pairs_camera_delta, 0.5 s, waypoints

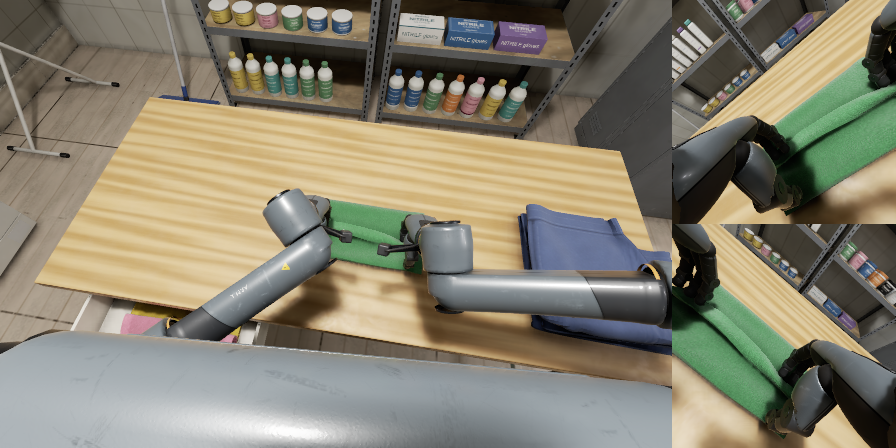R 157 57 696, -3 58 82, 13 -81 58, 48, tips 17 15 123, 27 79 124, 6 79 124, -16 80 121. L -39 20 715, -2 59 81, -16 80 -58, 48, tips 17 -14 123, 27 -79 124, 6 -80 124, -15 -79 121. Base. Head 5 62. Camera 1482, 0 -47 -88

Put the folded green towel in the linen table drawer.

R: position x=-7 y=+45 z=-24 grip=-1 thumb thumb_x=+0 thumb_y=+0 thumb_z=+0 index index_x=+0 index_y=+0 index_z=+0 middle middle_x=+0 middle_y=+0 middle_z=+0 ring ring_x=+0 ring_y=+0 ring_z=+0 | L: position x=-9 y=+47 z=-27 rotation rx=-0.4 ry=+0.0 rz=+0.0 grip=+1 thumb thumb_x=+0 thumb_y=+0 thumb_z=+0 index index_x=+0 index_y=+0 index_z=+0 middle middle_x=+0 middle_y=+0 middle_z=+0 ring ring_x=+0 ring_y=+0 ring_z=+0 | base forward=+0 left=+0 turn_left=+0.0 | head pan=-0.1 tilt=-0.1
